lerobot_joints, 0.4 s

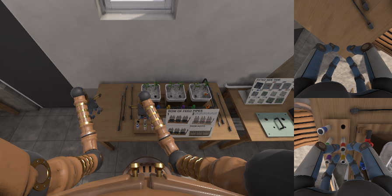R joints -55 10 30 91 -5 -100 70, 537 17 172, 0 0 -100, 71 -70 0, 36, tips 0 -27 179, 28 0 179, 0 28 179, -29 0 179. L joints 24 7 -2 97 0 -104 67, 548 437 197, 0 0 -100, 0 -100 0, 40, tips 0 30 179, 30 0 179, 0 -30 179, -30 0 179. Torso joints 617. Base. Head 0 57. Camera 105 2 1116, 54 0 -84, 0 -100 0
{"right_j1.pos": -55.4, "right_j2.pos": 9.8, "right_j3.pos": 30.0, "right_j4.pos": 91.1, "right_j5.pos": -5.1, "right_j6.pos": -99.6, "right_j7.pos": 69.6, "right_grip.pos": 18, "right_thumb_x.pos": 0.0, "right_thumb_y.pos": -26.9, "right_thumb_z.pos": 179.0, "right_index_x.pos": 28.2, "right_index_y.pos": -0.1, "right_index_z.pos": 179.3, "right_middle_x.pos": 0.3, "right_middle_y.pos": 28.3, "right_middle_z.pos": 179.5, "right_ring_x.pos": -28.7, "right_ring_y.pos": 0.1, "right_ring_z.pos": 179.1, "left_j1.pos": 24.2, "left_j2.pos": 6.7, "left_j3.pos": -1.6, "left_j4.pos": 97.1, "left_j5.pos": 0.2, "left_j6.pos": -103.7, "left_j7.pos": 67.5, "left_grip.pos": 21, "left_thumb_x.pos": 0.0, "left_thumb_y.pos": 30.4, "left_thumb_z.pos": 178.8, "left_index_x.pos": 30.0, "left_index_y.pos": 0.0, "left_index_z.pos": 178.9, "left_middle_x.pos": 0.0, "left_middle_y.pos": -29.5, "left_middle_z.pos": 178.7, "left_ring_x.pos": -30.0, "left_ring_y.pos": 0.1, "left_ring_z.pos": 178.9, "t1.pos": 617.3, "forward.pos": 0.0, "left.pos": 0.0, "turn_left.pos": 0.0, "pan.pos": 0.0, "tilt.pos": 57.2}

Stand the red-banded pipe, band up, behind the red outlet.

{"right_j1.pos": -54.9, "right_j2.pos": 9.5, "right_j3.pos": 29.9, "right_j4.pos": 86.9, "right_j5.pos": -4.4, "right_j6.pos": -94.9, "right_j7.pos": 70.1, "right_grip.pos": 0, "right_thumb_x.pos": 0.0, "right_thumb_y.pos": -8.5, "right_thumb_z.pos": 172.7, "right_index_x.pos": 3.9, "right_index_y.pos": -0.1, "right_index_z.pos": 169.6, "right_middle_x.pos": 0.3, "right_middle_y.pos": 3.3, "right_middle_z.pos": 169.3, "right_ring_x.pos": -4.8, "right_ring_y.pos": 0.1, "right_ring_z.pos": 169.3, "left_j1.pos": 24.2, "left_j2.pos": 6.7, "left_j3.pos": -1.6, "left_j4.pos": 97.0, "left_j5.pos": 0.2, "left_j6.pos": -103.7, "left_j7.pos": 67.5, "left_grip.pos": 21, "left_thumb_x.pos": 0.0, "left_thumb_y.pos": 30.6, "left_thumb_z.pos": 178.6, "left_index_x.pos": 30.4, "left_index_y.pos": 0.0, "left_index_z.pos": 179.0, "left_middle_x.pos": 0.0, "left_middle_y.pos": -29.7, "left_middle_z.pos": 179.0, "left_ring_x.pos": -30.4, "left_ring_y.pos": 0.0, "left_ring_z.pos": 179.0, "t1.pos": 617.3, "forward.pos": 0.0, "left.pos": 0.0, "turn_left.pos": 0.0, "pan.pos": 0.0, "tilt.pos": 57.3}
